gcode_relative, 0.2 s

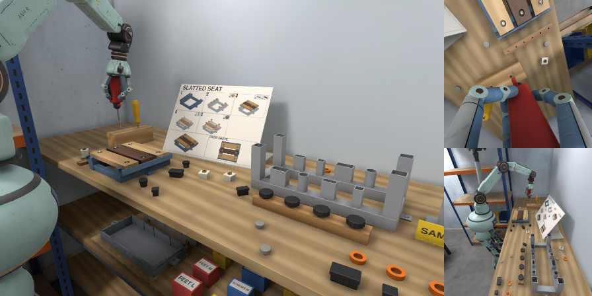R 493 307 220, -14 7 -99, -53 84 14, 28, tips 0 -8 138, 8 29 142, -24 -12 139. Base. Camera -114 -726 354, 74 60 -30, 62 -78 -2

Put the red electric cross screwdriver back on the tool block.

G91 G1 X13.5 Y11.4 Z-3.1 A0.8 B0.5 C4.7 S29.3
